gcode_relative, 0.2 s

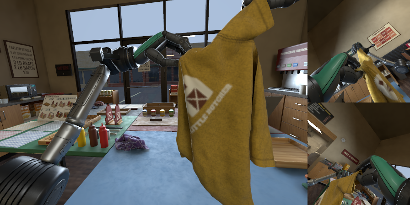R 534 -149 567, 17 87 -47, 8 46 89, 0, tips 15 43 122, 21 56 125, 4 54 124, -13 51 121, -28 52 109. L 559 -23 468, -9 -84 -53, 5 53 -85, 0, tips 19 -45 121, 21 -61 125, 4 -59 124, -12 -56 122, -27 -57 109. Base. Head 8 -4. Camera 216 12 433, 97 14 -19, 13 -99 -4

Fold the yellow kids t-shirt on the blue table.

T1 G91 G1 X0.5 Y-0.6 Z4.5 A-1.9 B0.5 C-0.6 S0.0
T2 G91 G1 X0.0 Y-2.4 Z-3.7 A0.0 B0.0 C0.0 S0.0
